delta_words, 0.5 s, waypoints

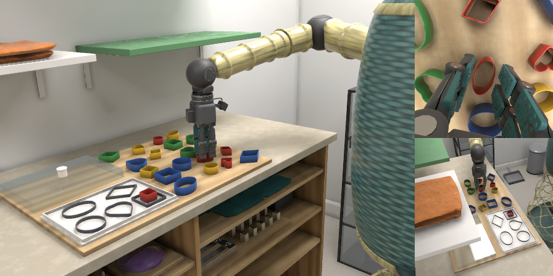R -25 421 1175, 0 100 0, 30 0 -95, 36. Camera 469, -1 31 95, 100 4 0

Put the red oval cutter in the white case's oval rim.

R down 5
